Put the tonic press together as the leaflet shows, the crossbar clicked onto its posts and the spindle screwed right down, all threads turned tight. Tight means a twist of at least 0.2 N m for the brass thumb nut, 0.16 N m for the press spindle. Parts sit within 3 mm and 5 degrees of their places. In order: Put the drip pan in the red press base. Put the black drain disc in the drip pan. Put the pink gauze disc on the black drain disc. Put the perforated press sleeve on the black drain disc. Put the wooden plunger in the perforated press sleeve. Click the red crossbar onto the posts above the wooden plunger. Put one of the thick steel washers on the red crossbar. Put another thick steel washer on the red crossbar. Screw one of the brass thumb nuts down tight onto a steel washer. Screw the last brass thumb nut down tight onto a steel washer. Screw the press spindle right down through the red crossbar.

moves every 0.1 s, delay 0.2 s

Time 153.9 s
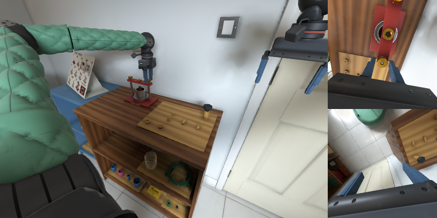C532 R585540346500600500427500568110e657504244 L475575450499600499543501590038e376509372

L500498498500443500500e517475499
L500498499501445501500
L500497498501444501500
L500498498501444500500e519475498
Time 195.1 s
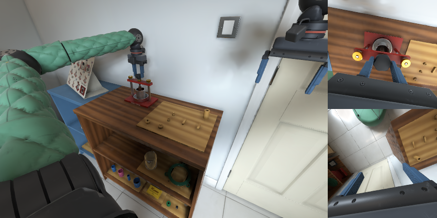C532 R585540346500600500427500568110e657504244 L459571459500600499580500440046e368531373

hold
L500497498500492499511
L499497498500482499500
L499497498500466500500
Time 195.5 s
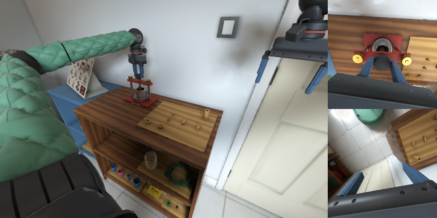C532 R585540346500600500427500568110e657504244 L459571459500600499578500438046e368531373

L499498498500451500500
L500498499500445500500
L499499499500445500500
L499498498500444501500
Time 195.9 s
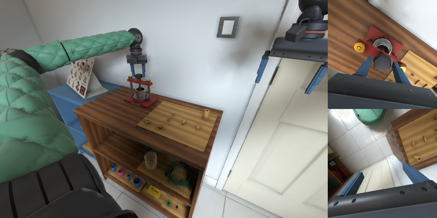C532 R585540346500600500427500568110e657504244 L459571459501600500599499489057e368530372

L499498498500444501500e506489502
L500497498500444500500
L500499498500444500500
L499498498500445501500
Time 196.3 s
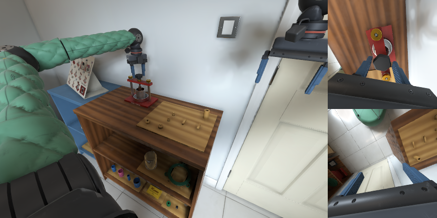C532 R585540346500600500427500568110e657504244 L459571459500600500575500567057e368528372

L499498498500445501500
L499498498501443500500
L499497498501443500500
L499497498500444500500
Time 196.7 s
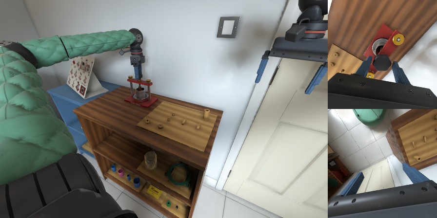C532 R585540346500600500427500568110e657504244 L459571459500600500501500600057e368524371

L500498498500443501500
L500498498500444501500
L500497498500444500500
L499498497500443500500
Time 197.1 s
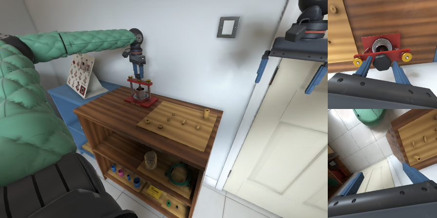C532 R585540346500600500427500568110e657504244 L459571459499600500427499569057e369519370

L499498498501443500500
L499498498501444500500e512478500
L500497498500443500500
L500497498500445500500
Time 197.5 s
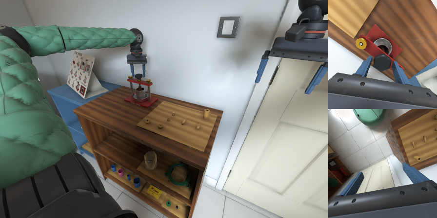C532 R585540346500600500427500568110e657504244 L459571459499600499400499491057e371513369

L500498498500449500485
L499498498500474500500
L499498498500505500500
L500498498500532500500
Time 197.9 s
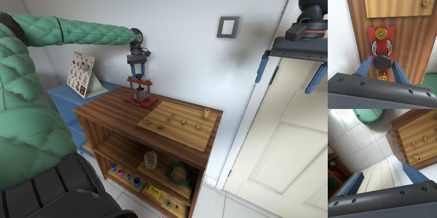C532 R585540347500600500427500568110e657504244 L459570459499600499433498426057e373503367

L500498498500549500500e500516509
L500498498500555499500
L500498498500556499500
L499498498500557499500
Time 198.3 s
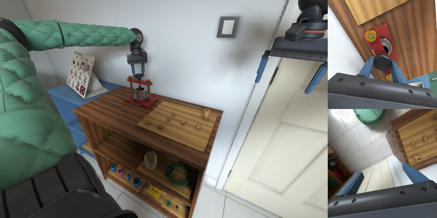C532 R585540346500600500427500568110e657504244 L459571459499600499405498467046e372507367

L499498498500556499500
L499498498500556499500
L500498498500555499500
L500498498499556499500
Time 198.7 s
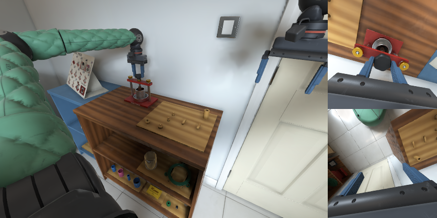C532 R585540346500600500427500568110e657504244 L459571459499600500413499549046e369516369

L499497498499556499500
L499497498499556499500
L499497498499557499500
L499497499499557500500
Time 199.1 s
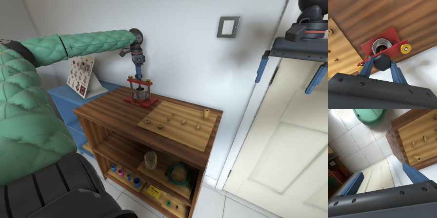C532 R585540346500600500427500568110e657504244 L459571459499600500477499597046e368523371

L499497499500557500500
L499497499500556500500
L499497499500556500500
L499497499500556500500
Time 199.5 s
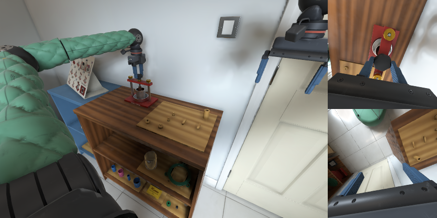C532 R585540346500600500427500568110e657504244 L459571459500600500557500582046e368528372

L499497499500555500500
L499497499500555500500
L499497499500556500500
L499497499500557500500
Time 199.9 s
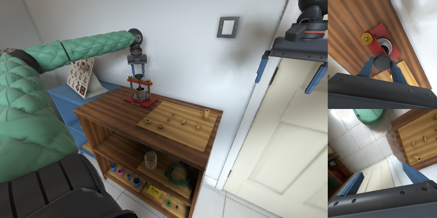C532 R585540346500600500427500568110e657504244 L459571459500600499599500514046e368530372

L499497499500553499500
L500497499500534499500
L500497499500512500500
hold
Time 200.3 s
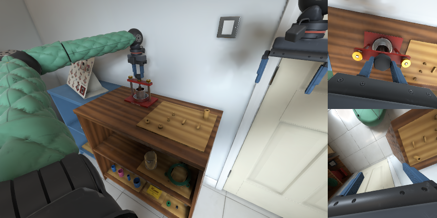C532 R585540346500600500427500568110e657504244 L459571459500600499580499440046e368531373

hold
L500497498500492499511
L500498498500481499500
L500498498500465500500
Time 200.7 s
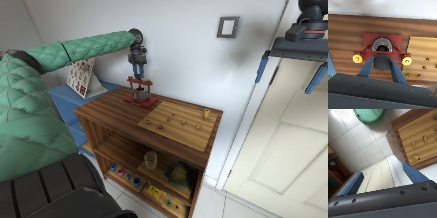C532 R585540347500600500427500568110e657504244 L459571459500600499578499437046e368531373

L499498498500452501500
L499498498500446501500
L499498498500444501500
L500498498501444501500e505491502
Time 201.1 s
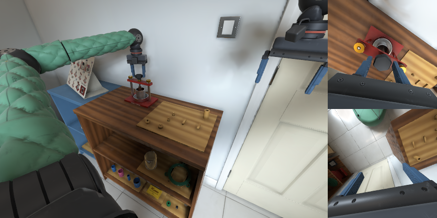C532 R585540346500600500427500568110e657504244 L459571459500600499599500490057e368530373

L500498498501444501500
L499498498500444500500
L499498498500444500500
L500497498500444501500
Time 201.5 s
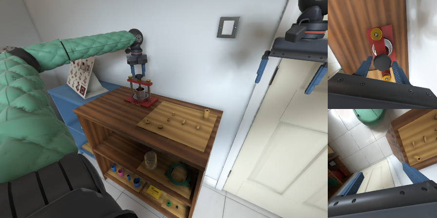C532 R585540346500600500427500568110e657504244 L459571459500600500575501567057e368529372

L500497498500444501500
L499498498500445501500
L499499498500445501500
L499497498501444501500
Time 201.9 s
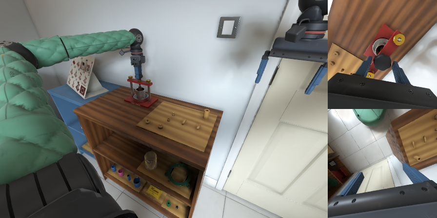C532 R585540346500600500427500568110e657504244 L459571459499600499501501600057e368525371

L499497498501443500500
L500497498500444500500
L500498498500445500500
L500498498500444501500
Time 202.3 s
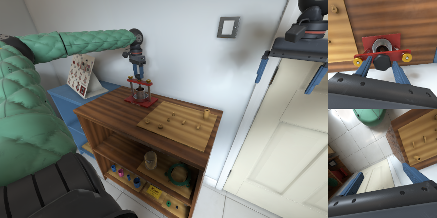C532 R585540346500600500427500568110e657504244 L459571459499600499426500568057e369520370

L499498498500445501500e511478500
L499498498500444501500
L499498498501444500500
L500498498501444500500
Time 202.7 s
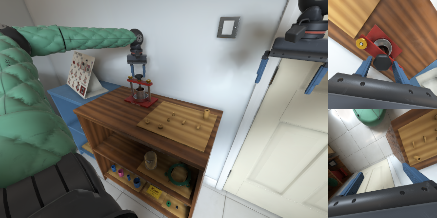C532 R585540346500600500427500568110e657504244 L459571459499600498400499492057e371512369

L500497498500448500485e514478500
L500497498500475500500
L500497498500505500500
L499498498500531500500
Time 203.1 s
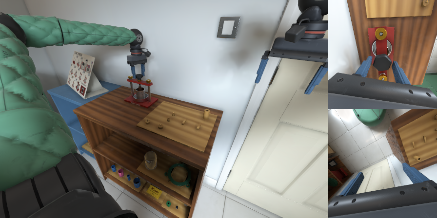C532 R585540346500600500427500568110e657504244 L459571459500600498433498426057e373504367

L499499498500549500500
L499498498500556499500
L499498498500557499500
L500498498500557499500
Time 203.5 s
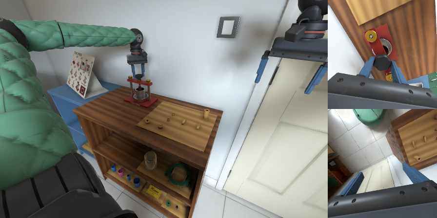C532 R585540347500600500427500568110e657504244 L459571459499600498405499467046e372508367

L500498498500557499500e503512508
L500498498500557499500
L500498498499556499500
L500498498499556499500
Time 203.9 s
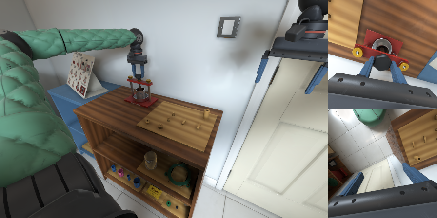C532 R585540346500600500427500568110e657504244 L459571459499600499412499548046e370516369

L500498498499555498500
L500498498499556498500
L500498498499556499500
L500498498499557499500
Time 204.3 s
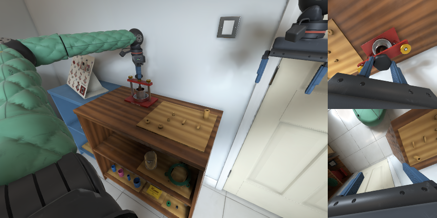C532 R585540346500600500427500568110e657504244 L459571459499600500476500597046e369522371

L500498498499555499500
L500498498499557499500
L500498498500557499500
L500498498500557499500
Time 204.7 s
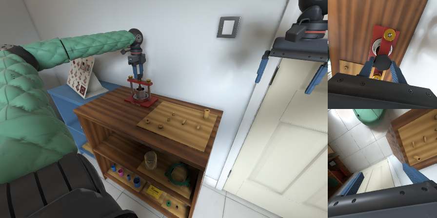C532 R585540346500600500427500568110e657504244 L459571459500600500556500583046e368527372

L500498498500555500500
L500498498500557499500
L500498498500556499500
L500498498499556499500
